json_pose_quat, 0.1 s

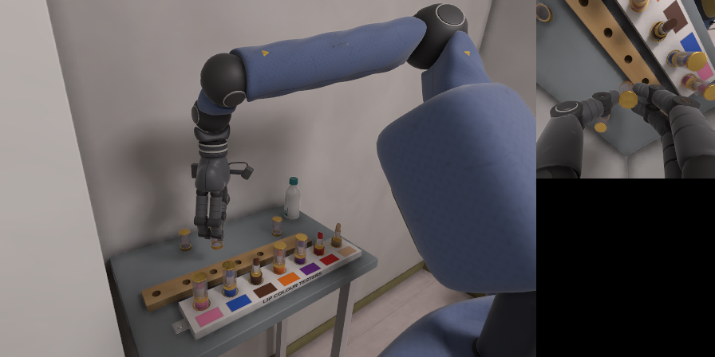R 567 118 108, 0 1 -100, -84 54 1, 16, tips 0 -19 176, 15 20 178, -15 19 178. Base. Camera -24 258 469, 85 -39 -37, -41 -91 2
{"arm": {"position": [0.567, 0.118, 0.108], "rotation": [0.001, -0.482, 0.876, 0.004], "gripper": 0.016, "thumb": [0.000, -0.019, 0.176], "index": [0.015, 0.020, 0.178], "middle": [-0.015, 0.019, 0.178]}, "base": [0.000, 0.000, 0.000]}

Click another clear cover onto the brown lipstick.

{"arm": {"position": [0.529, 0.095, 0.128], "rotation": [-0.009, -0.482, 0.876, 0.007], "gripper": 0.001, "thumb": [0.000, 0.007, 0.163], "index": [0.015, -0.002, 0.169], "middle": [-0.015, -0.004, 0.169]}}
